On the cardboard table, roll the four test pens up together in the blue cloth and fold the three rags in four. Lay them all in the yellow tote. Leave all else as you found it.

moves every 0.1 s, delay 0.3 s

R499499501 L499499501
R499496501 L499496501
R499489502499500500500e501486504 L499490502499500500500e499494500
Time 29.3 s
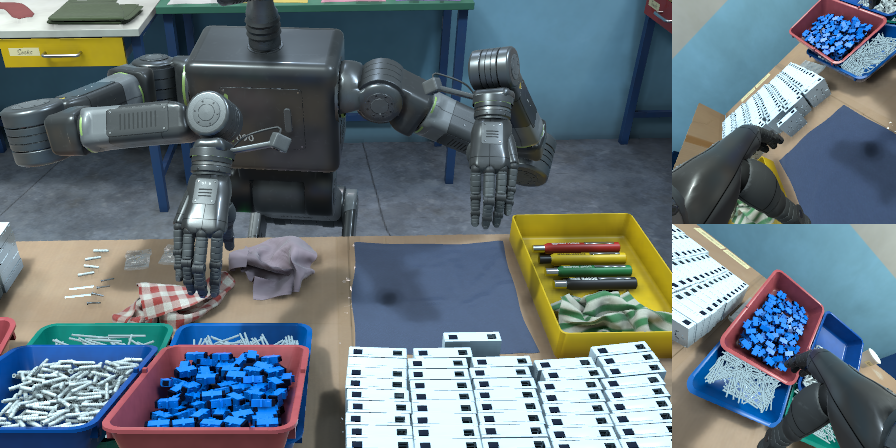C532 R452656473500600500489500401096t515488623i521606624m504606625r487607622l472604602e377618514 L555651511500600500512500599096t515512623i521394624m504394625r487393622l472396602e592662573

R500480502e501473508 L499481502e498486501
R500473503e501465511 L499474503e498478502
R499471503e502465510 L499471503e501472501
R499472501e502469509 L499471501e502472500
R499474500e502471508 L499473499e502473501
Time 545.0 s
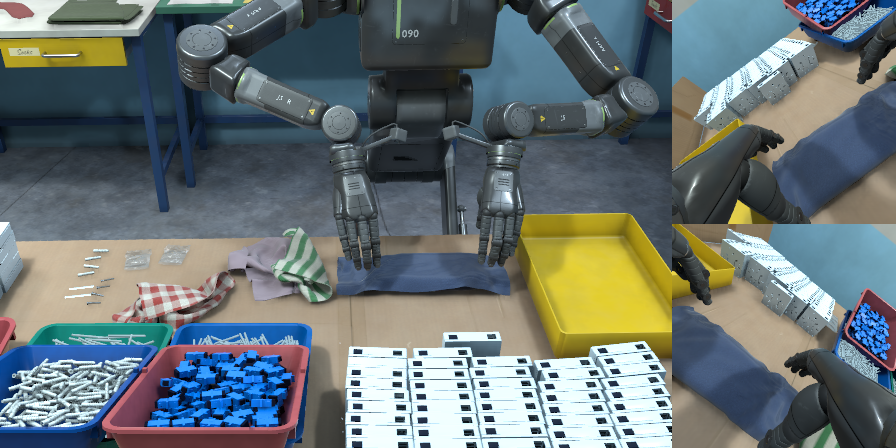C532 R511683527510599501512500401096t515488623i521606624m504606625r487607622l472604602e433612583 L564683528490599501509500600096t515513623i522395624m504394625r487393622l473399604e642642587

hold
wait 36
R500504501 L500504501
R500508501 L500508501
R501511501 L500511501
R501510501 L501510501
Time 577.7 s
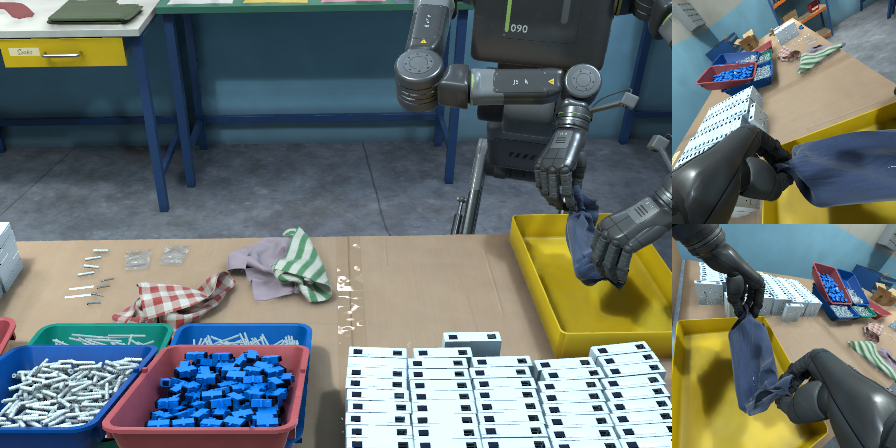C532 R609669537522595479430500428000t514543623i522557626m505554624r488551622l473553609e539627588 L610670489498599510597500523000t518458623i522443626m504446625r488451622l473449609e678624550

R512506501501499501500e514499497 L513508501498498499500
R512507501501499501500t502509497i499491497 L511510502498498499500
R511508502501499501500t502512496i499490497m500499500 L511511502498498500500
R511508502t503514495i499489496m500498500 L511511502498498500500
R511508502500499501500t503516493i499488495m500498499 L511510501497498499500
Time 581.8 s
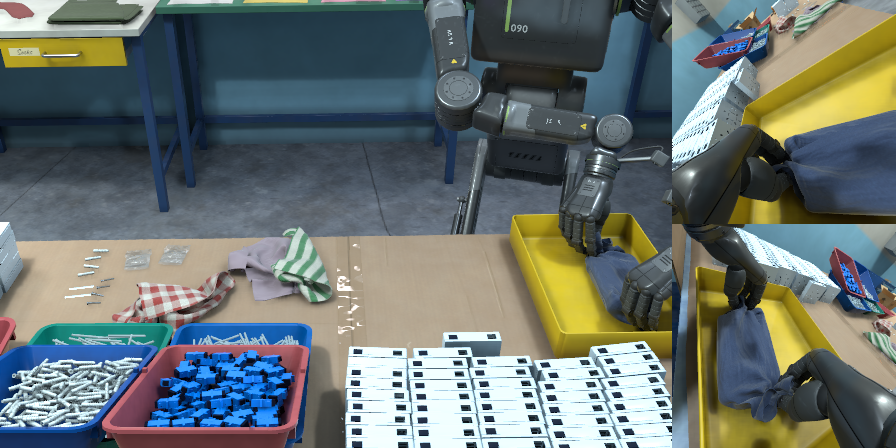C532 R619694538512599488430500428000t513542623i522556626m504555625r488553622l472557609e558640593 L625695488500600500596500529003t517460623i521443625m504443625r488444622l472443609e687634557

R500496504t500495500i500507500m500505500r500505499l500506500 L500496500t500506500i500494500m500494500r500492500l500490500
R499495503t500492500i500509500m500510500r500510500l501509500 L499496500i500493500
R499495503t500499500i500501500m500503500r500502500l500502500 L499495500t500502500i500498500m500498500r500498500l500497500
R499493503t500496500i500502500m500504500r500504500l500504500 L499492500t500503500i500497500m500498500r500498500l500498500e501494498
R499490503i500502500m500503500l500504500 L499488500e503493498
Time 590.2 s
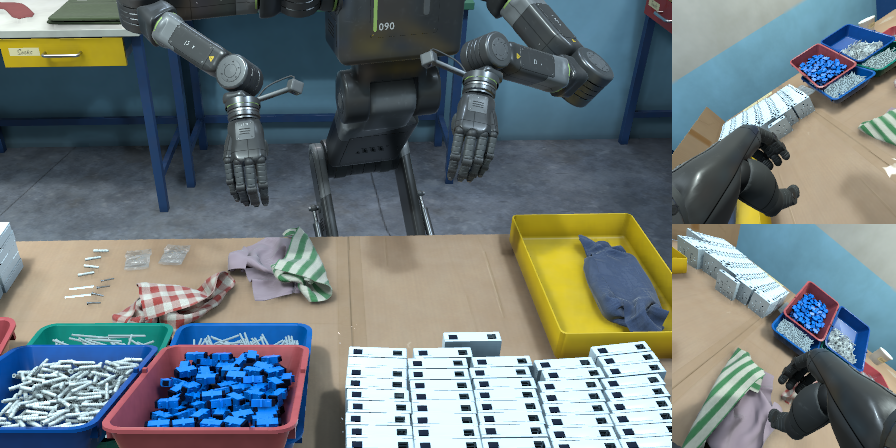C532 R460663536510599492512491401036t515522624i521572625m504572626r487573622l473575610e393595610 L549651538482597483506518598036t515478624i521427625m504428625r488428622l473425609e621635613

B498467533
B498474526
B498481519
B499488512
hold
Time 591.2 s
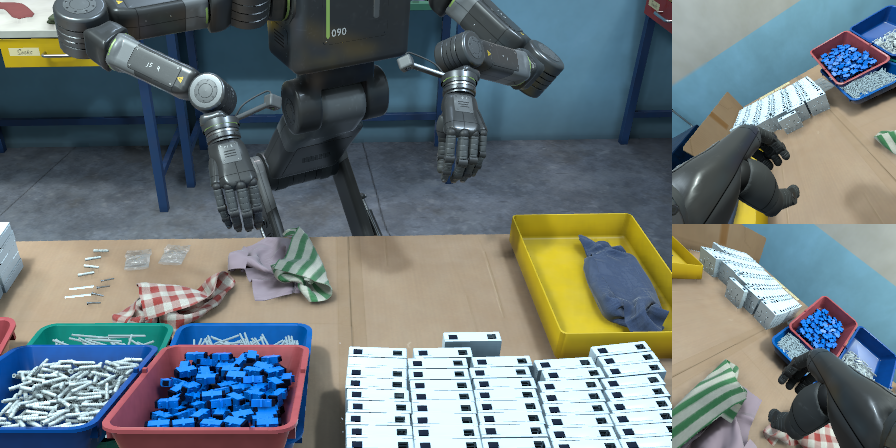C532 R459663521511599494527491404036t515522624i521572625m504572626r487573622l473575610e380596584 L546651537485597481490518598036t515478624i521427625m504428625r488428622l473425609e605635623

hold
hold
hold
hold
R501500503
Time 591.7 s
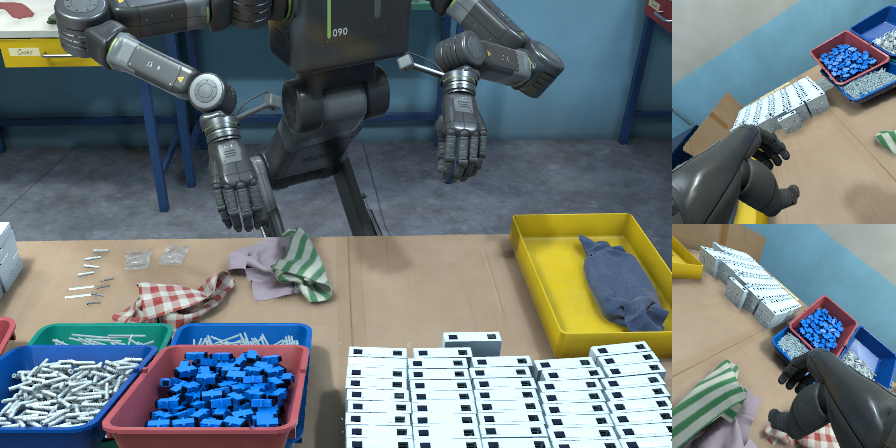C532 R458663521511599494527491404036t515522624i521572625m504572626r487573622l473575610e380595584 L545651537485597481490518598036t515478624i521427625m504428625r488428622l473425609e605635622

R501506512498500499500t500498500i500502500m500502500r500502500l500502500
R501512523495501499500
R502515530494501499500
R503515532494501498500
R503516531495500498500
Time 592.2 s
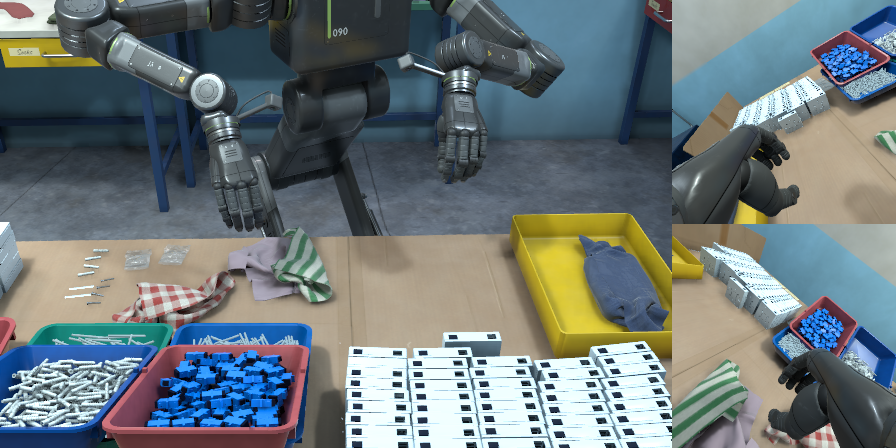C532 R459666525511599491527488404039t515520624i521574625m504574626r487574622l472576610e379595586 L546651537485597481490518598036t515478624i521427625m504428625r488428622l473425609e605635622

R502516531494500498500t500497500i500502500m500502500r500502500l500502500
R503515530493500498500i500503500m500503500r500503500l500503500
R503515531492500498500i500502500
R504515532490500498500
R504514531489500498500
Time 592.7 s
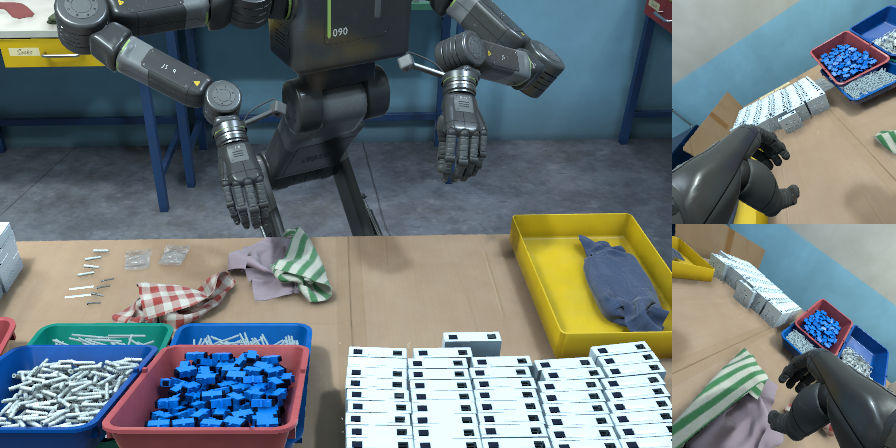C532 R460674540514597480525477406043t514518624i521576625m504576626r487576622l472578610e379596587 L546651537485597481490518598036t515478624i521427625m504428625r488428622l473425609e605635622

R504513531489500498500
R504513531490500498500
R504514532490500497500
R504514531490500497500t501497500i500502500m500502500r500502500l500502500
R504516531489500498500i500503500e519542491
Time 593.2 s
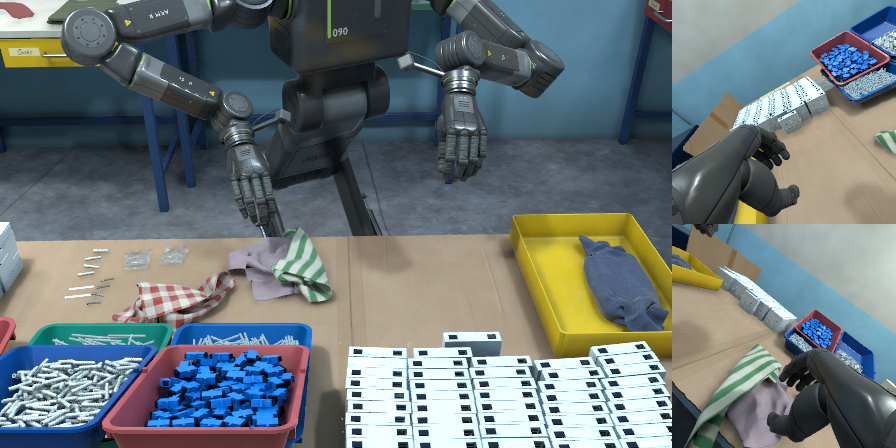C532 R462682556518591463524459412045t514517624i521577625m504577626r487577622l472580610e383606581 L546651537485597481490518598036t515478624i521427625m504428625r488428622l473425609e605635622

R505517530489500498500e522544493
R506518528489500497500t500499500e521545500
R506519528489500497500e516545512
R505520527488500497500e512543521
R505519526489500497500e509538526
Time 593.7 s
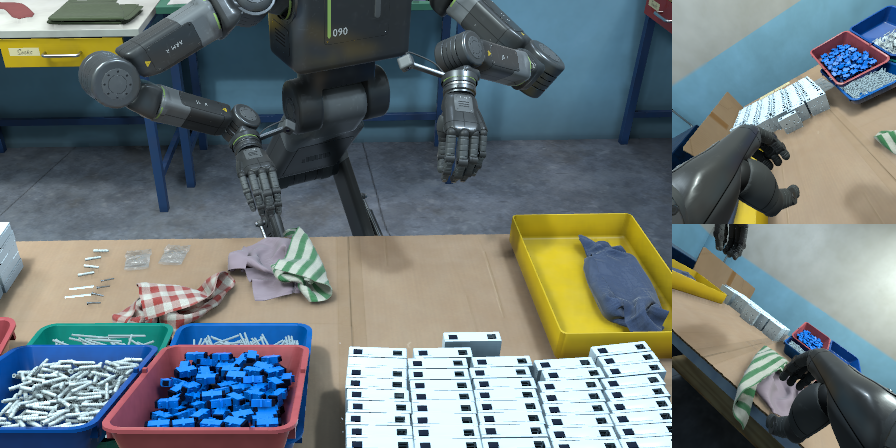C532 R464690571522581446521442421050t515514624i521579625m504579626r487579622l472581610e392627578 L546651537485597481490518598036t515478624i521427625m504428625r488428622l473425609e604634622

R503512517493500498500e505523518
R502504507
hold
hold
hold
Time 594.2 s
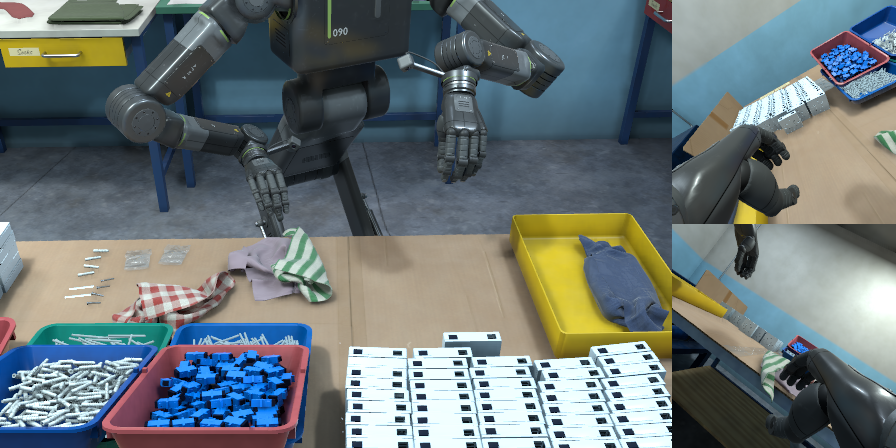C532 R466697580525571434519430431050t515514624i521579625m504579626r487579622l472581610e396642586 L546651537485597481490518598036t515478624i521427625m504428625r488428622l473425609e604635622

hold
R504504495498503501500e503507505
R508508489495506501500e506514510
R511510486493507501500e509518513
R510509486493507502500e508517513
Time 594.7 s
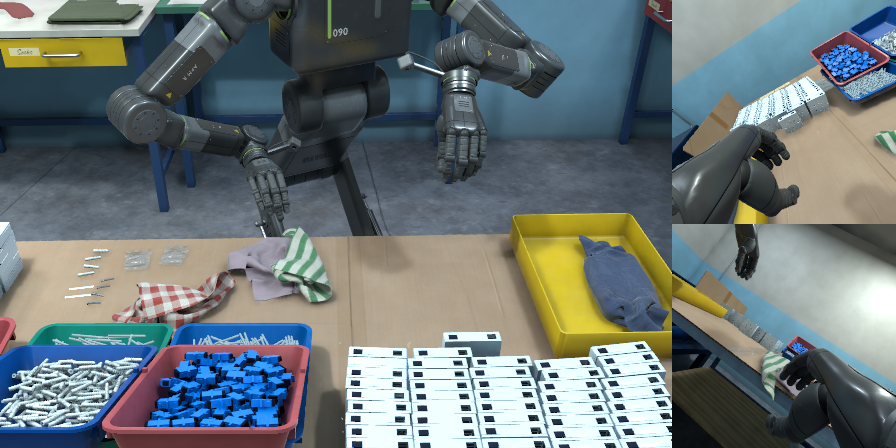C532 R467698579523570433517429432050t515514624i521579625m504579626r487579622l472581610e397643587 L545651537485597481490518598036t515478624i521427625m504428625r488428622l473425609e604635622

R508506486495506501500e505512512
R507503486497504501500e501506509
R505500486e499501503
R504499487
R504498486
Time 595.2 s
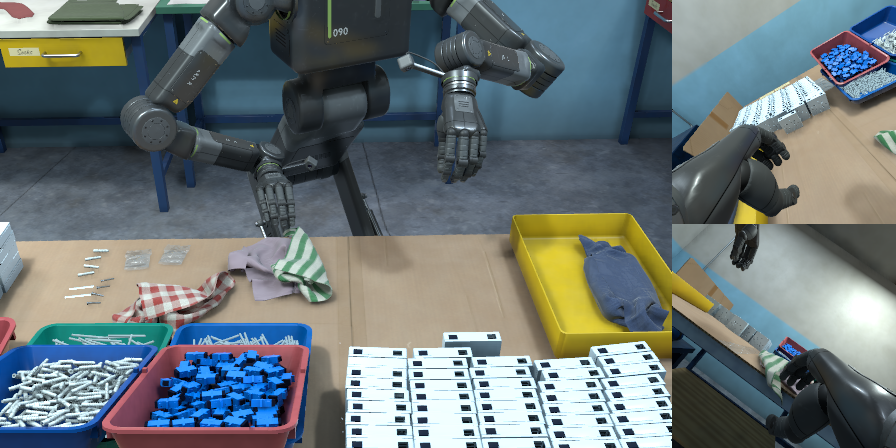C532 R471701571514564425512423437050t515514624i521579625m504579626r487579622l472581610e400650593 L546651537485597481490518598036t515478624i521427625m504428625r488428622l473425609e604634622

R504498487t500503500i500497500m500497500r500497500l500499500
R503497491t500505500i500495500m500495500r500496500l500497500
R502495496t500505500m500494500r500495500l500494500
R501494500t500505500i500495500m500494500r500495500l500497500
R501494502t500504500i500495500r500495500l500497500
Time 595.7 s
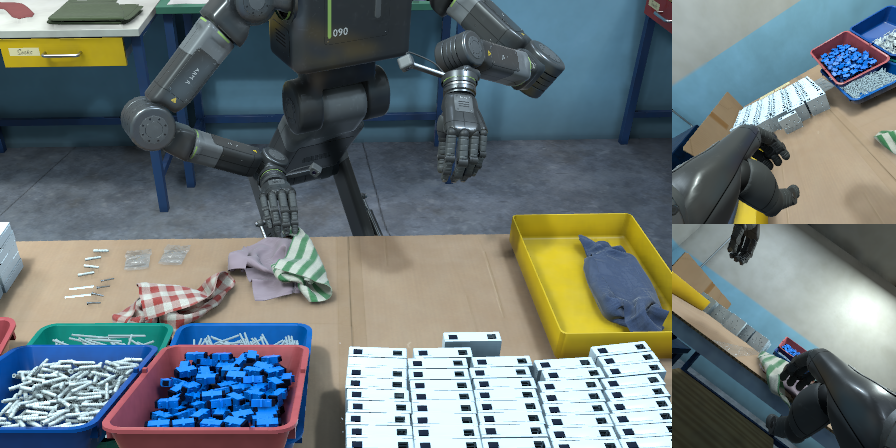C532 R472701565514564425512424437046t515516624i521577625m504577626r487577622l472580610e400649591 L546651537485597481490518598036t515478624i521427625m504428625r488428622l473425609e604635622

Rt500501500i500499500m500499500l500496500
Rt500508499i500496500m500497499r500494500l500492500
Rt501517496i500492498m500494498l500493500
Rt502523494i500488498m500492498r500495500l500495500
Rt501514496i500492498r500496500l500496500
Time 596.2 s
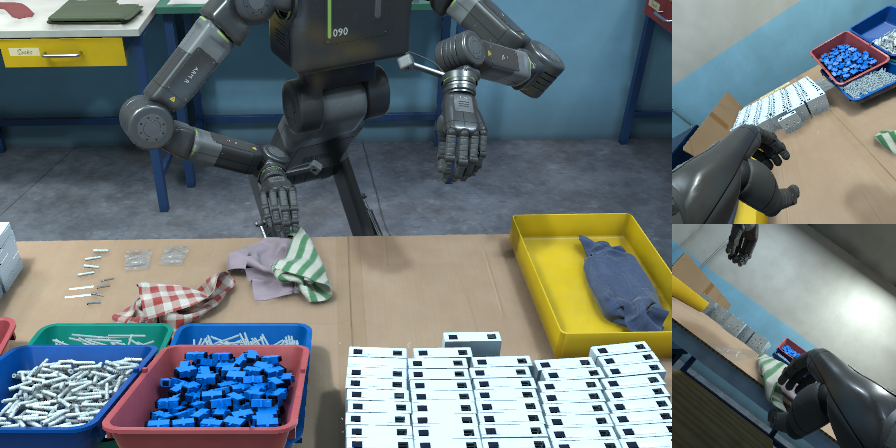C532 R472699565514564425512424437034t515522624i521572625m504571625r487570622l472572610e399648591 L546651537485597481490518598036t515478624i521427625m504428625r488428622l473425609e604635622

Rt500502500i500497500m500497500r500496500l500496500
Rt498484505i500507502m500504502r500501500l500501500
Rt498482504i500510502m500507501r500507500l500507499
Rt499486503m500507501
hold
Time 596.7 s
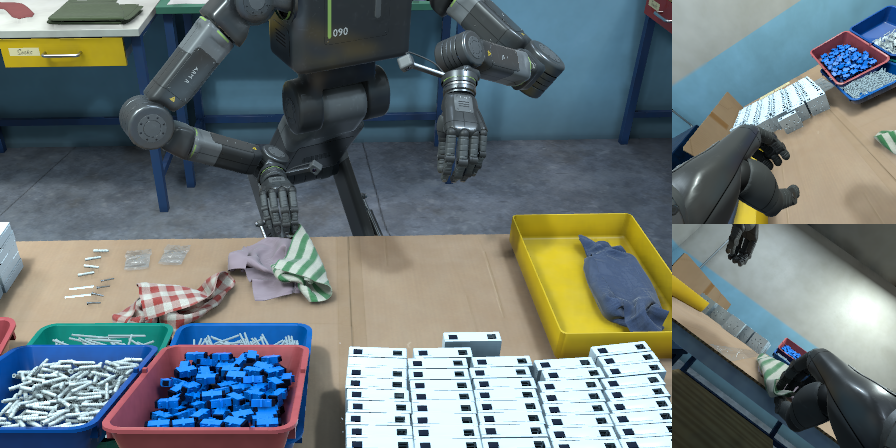C532 R472699565514564425512424437018t516533623i521565625m504565625r487565622l472567610e399648591 L546651537485597481490518598036t515478624i521427625m504428625r488428622l473425609e604635622

hold
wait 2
R499500502t500503500i500499500r500497500l500496500
R498501503t501509498i500497499m500498499r500495500l500495500
R498502503t501515497i500494499m500496499
R500502503t501518495i500492498m500495499l501497500
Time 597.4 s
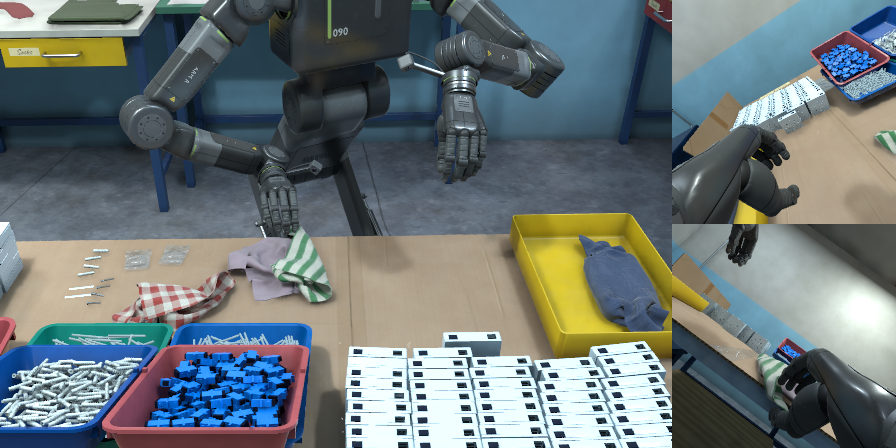C532 R472699565514564425512424437031t515524625i521570625m504571625r487569622l472571609e399648591 L546651537485597481490518598036t515478624i521427625m504428625r488428622l473425609e604635622

R500502503i500494499r500498500
R500502503t500504499m500498500r500498500l500498500
R500502503t499491504i500501502m500498501r500495500l500496500
R500502503t499491504i500501502m500497501r500495500l500496500
R500503503t499495503i500499501m500497501r500494500l500496500
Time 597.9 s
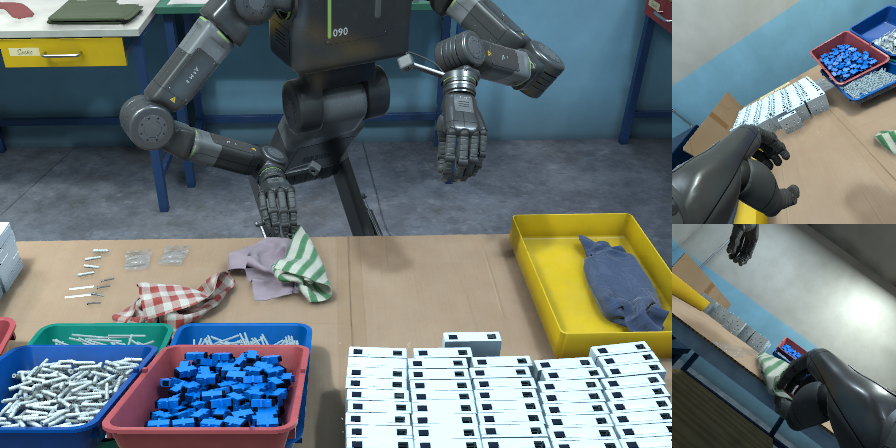C532 R471701566514564425512423437006t516543620i521562623m504565624r487565622l473567609e399649592 L546651537485597481490518598036t515478624i521427625m504428625r488428622l473425609e604635622

R500502503t500501501i500496500m500496500r500494500l500496500
R501501502t500503500i500495500m500495500r500494500l500496500
Rt500504500i500495500m500495500r500494500l500496500
Rt500504500i500495500m500495500r500494500l500496500
Ri500495500m500495500r500494500l500496500
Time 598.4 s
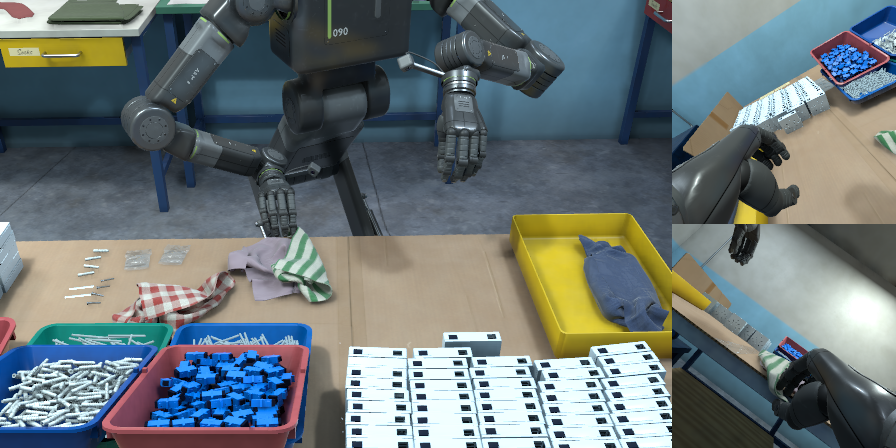C532 R471702568514564425512424437009t515536624i521560625m504560625r487556622l472560609e400650593 L546651537485597481490518598036t515478624i521427625m504428625r488428622l473425609e604635622

Rt500504500i500495500m500495500r500495500l500496500
Rt500504500i500494500m500495500l500496500
Rt500505500i500494499m500495500l500496500
Rt500507500i500492498m500494500l500495500
Rt500506499i500495498m500499499
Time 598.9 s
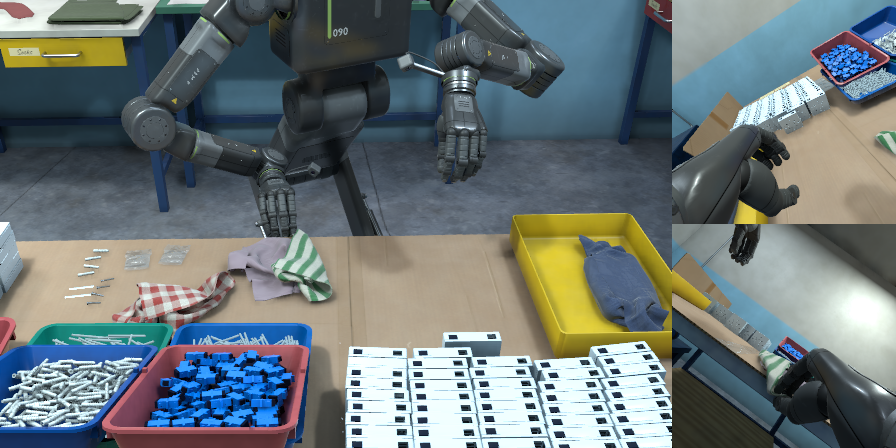C532 R471702568514564425512424437000t515540625i521554626m504553626r487548622l472554609e400650593 L546651537485597481490518598036t515478624i521427625m504428625r488428622l473425609e604635622

Rt501512496i499491497m500497498
Rt501521493i498487495m501493497
Rt502525491i498486494m501491497
hold
hold
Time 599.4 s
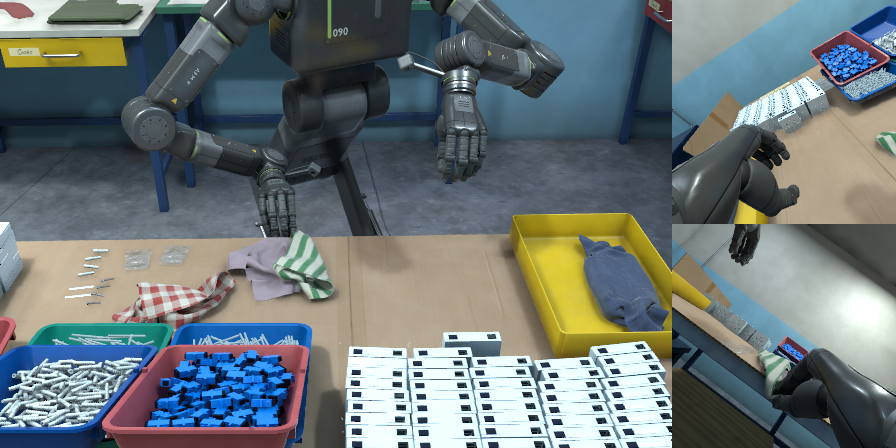C532 R471702568514564425512423437000t515539626i521551626m504550626r487547622l472549609e400650593 L546651537485597481490518598036t515478624i521427625m504428625r488428622l473425609e604635622

R502493496504499500500 L502499501500500501500
R504486491508499501500 L503499501500500502500
R506482489510499501500 L503499501500500503500
R507482490510499501500 L503500501500501503500
R506482489509499501500 L503500501500501503500
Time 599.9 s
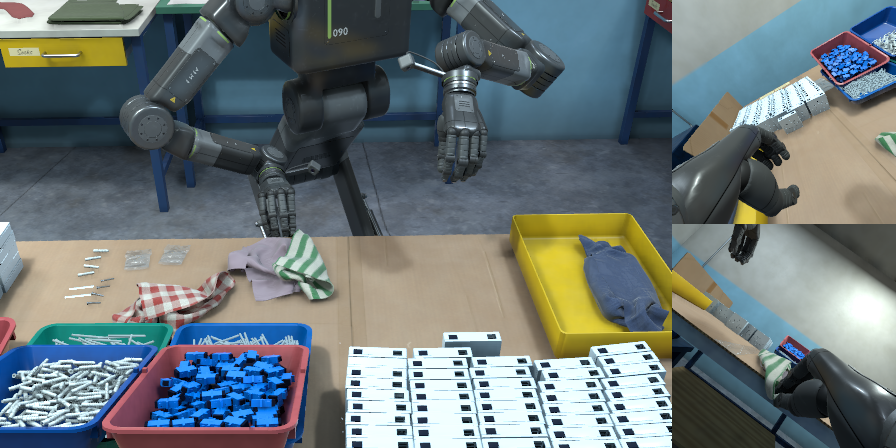C532 R472699566515570430513428432000t514541626i520552626m505549626r487547622l472549609e398647591 L546650537483597481490518598036t515478624i521427625m504428625r488428622l473425609e605635623

R506482489509499501500e494482486 L503499500500500504500
R508481487510498501500 L504499500499500505500
R510481485511498501500 L506499501499500506500
R512481482512498501500 L507500501500500508500
R514480480512498502500 L508500500500500509500
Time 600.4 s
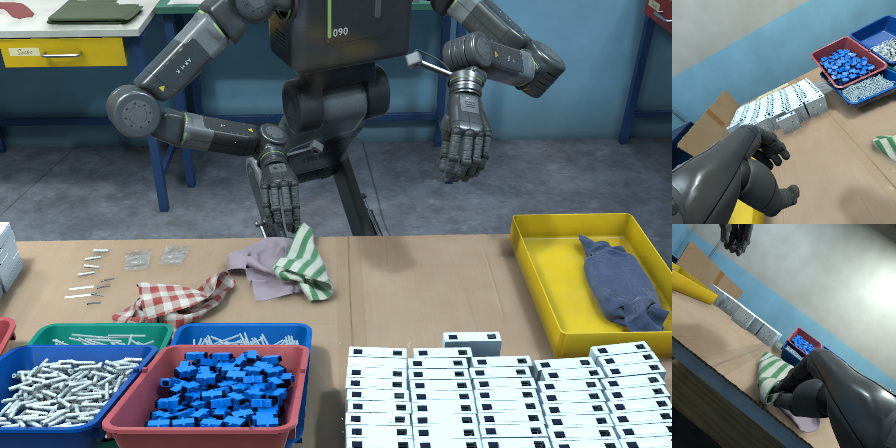C532 R475690560515581444516442420000t514541626i520553626m505549626r487547622l472549609e395638585 L547651537477595480489517598036t515478624i521427625m504428625r488428622l473425609e606636625

R515480479512497502500 L508500500500500510500
R515480479513497502500 L508500500500500510500
R515480479513497501500 L508500500500500509500
R515480479513498501500 L507500500500500509500
R515481480513498502500 L508500500500500510500
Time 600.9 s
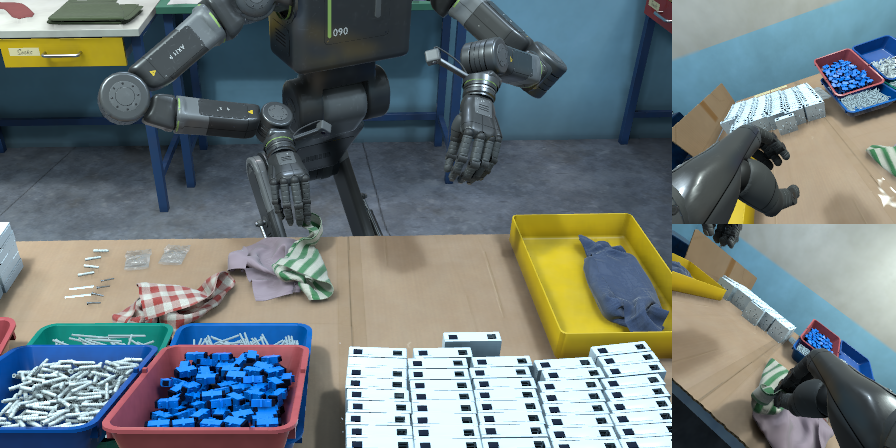C532 R481682551515591462521459411000t514542626i520553626m504549627r487547622l472549609e394629577 L550651537463591481487515598036t515478624i521427625m504428625r488428622l473425609e609638630

R515481480513498502500 L508500500500500510500t500502500i500498500m500498500r500498500l500498500
R515480480512497501500 L508500500500500509500
R514479481511498501500e508486484 L506500500499500509500
R512477484508498500500 L506499499499500509500
R511476486505498500500 L506499499499500509500
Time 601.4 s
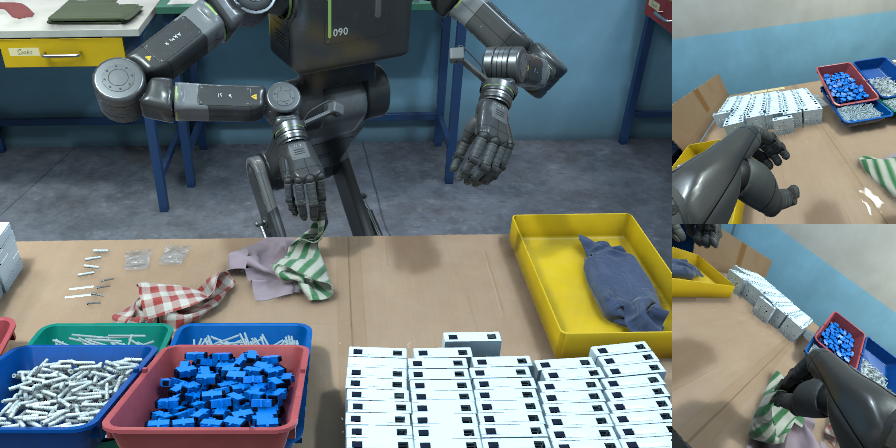C532 R489673541514598483525480405000t514542626i520553626m504549627r487547622l472549609e396622570 L553651537448584481485512598039t515480624i521426625m504427625r488426622l473424609e610640635

R511475488504498499500 L505499498500500509500
R511474487503499499500 L505499498500499509500
R511473487503499499500 L504499498499499508500
R510474487503499499500 L505500498499499508500
R511474488503498499500 L505500498499500508500
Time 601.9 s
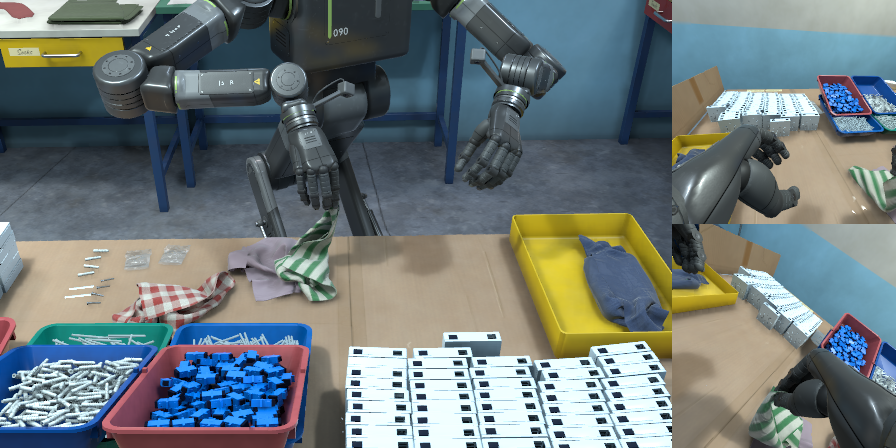C532 R495661533516599494528490405000t514542625i520553626m504549627r487547622l472549609e400617564 L555650536436574481482510598040t514480624i521425625m504426625r488426622l473424609e610642638

R511474488503498499500 L505499498499500509500
R511473488503499499500 L505499498500499509500
R511473488503499498500 L504499498500499509500
R510474488503499498500 L504499498499499508500
R510474488503498499500 L504499498499500508500
